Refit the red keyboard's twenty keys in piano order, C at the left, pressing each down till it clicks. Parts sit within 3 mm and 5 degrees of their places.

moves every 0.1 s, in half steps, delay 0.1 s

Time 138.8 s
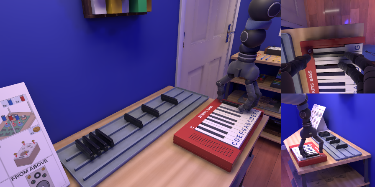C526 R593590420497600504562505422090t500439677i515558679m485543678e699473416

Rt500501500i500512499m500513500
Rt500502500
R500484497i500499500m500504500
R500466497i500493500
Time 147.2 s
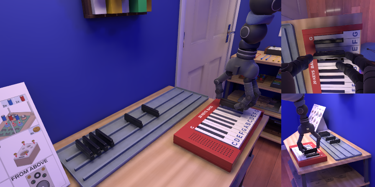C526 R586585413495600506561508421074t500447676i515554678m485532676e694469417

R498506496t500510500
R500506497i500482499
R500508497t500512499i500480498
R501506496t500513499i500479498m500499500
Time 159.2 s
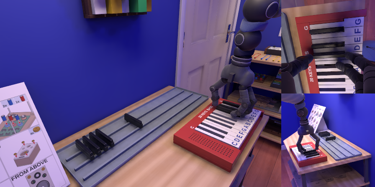C526 R581590408496600504562505421074t500447676i515553678m485532676e686472419

R500496497t500511500
Rt500510500m500501500
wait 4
Rt500510499i500485499
Rt500504500i500493500
Rt500499500i500501500
Rt500498500i500502500m500502500
Rt500497500i500503500m500504500
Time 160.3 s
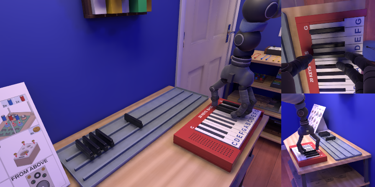C526 R581590408496600504562506421077t500445677i515555678m485533677e686472419

Rt500496500i500504500m500505500
Rt500491500i500510500m500516501
Rt500493500i500513500m500524501
Rt500497500i500513499
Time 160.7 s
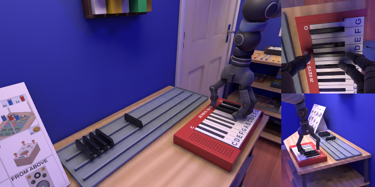C526 R581590408496600504562505421092t500438677i515561678m485544678e686472419

Ri500509499
Ri500503499m500505500
R500484497i500496500
R500466497i500492501
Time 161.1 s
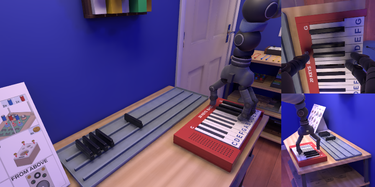C526 R581590408496600504562505421106t500437677i515570678m485560678e686472419

R486464512497498497500i500492501
R468478530494498492500i500494500
R453494541494498492500
R450502544e444496503
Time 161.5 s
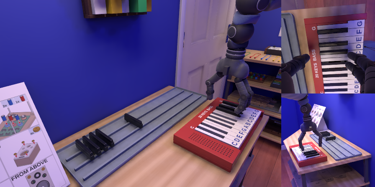C526 R577584412499600501563501422102t500437677i515562678m485561678e683470419

R465510533
R481516518
R493518505
R499514499
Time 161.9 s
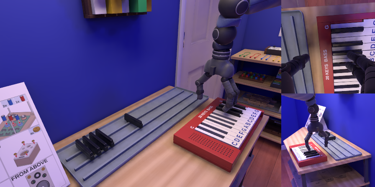C526 R570587418501600500563500422101t500437677i515561678m485561678e674470419

R501510496503500503500
R501512496504500504500
R500512497
R500512497i500499502
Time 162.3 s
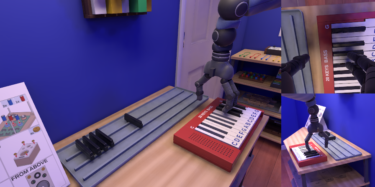C526 R570588418501600501563500422102t500437677i515561677m485561678e673470420

hold
Ri500499503
R501510496t500499500i500500503m500502500
R501498496503502506500t500495500i500505503m500506500
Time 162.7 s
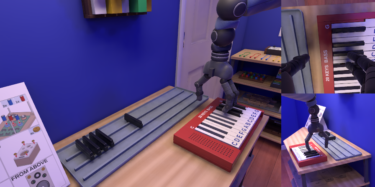C526 R570588418502600500563499423102t500437677i515562677m485561678e672470420

R500482497502502504500i500507502
R484476491i500508501
R462478482i500503499
R436486472i500500499e440488497
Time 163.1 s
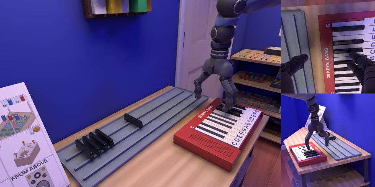C526 R568586417500600500563500422112t500433677i515568680m485566678e672470419

R416492467i500499499e418490496
R403496464501500501500i500499499e409494493
R403498464503500503500
R406496464
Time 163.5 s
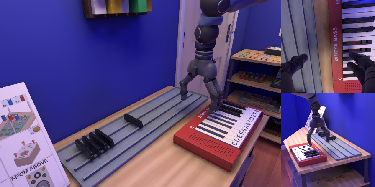C526 R550585411500600501563500422112t500433677i515567678m485566678e656467418

R405496462
R405496462501502501500e408502482
R406498464503502503500e410502478
R406496464e410504475
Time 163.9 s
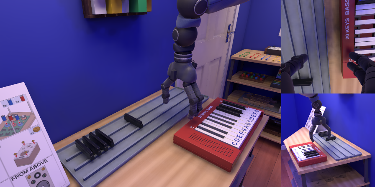C526 R529585404500600502562502421112t500433677i515567678m485566678e636467415

R405498462e411508473
R405498465503500503500e414510470
R405500465e413512468
R404504481e413516465
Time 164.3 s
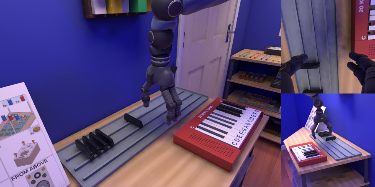C526 R509585397499600503562503421112t500433677i515567678m485566678e616467409

R405512501503500503500e418524466
R420522520e431532472
R439526531e448532480
R462520533e467522486
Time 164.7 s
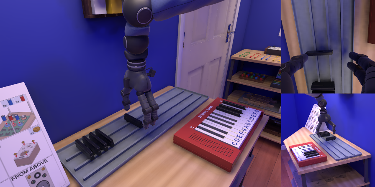C526 R490588399498600504562504422112t500433677i515567678m485566678e599471401

R477512522e480518493
R491504510
R497500503
hold
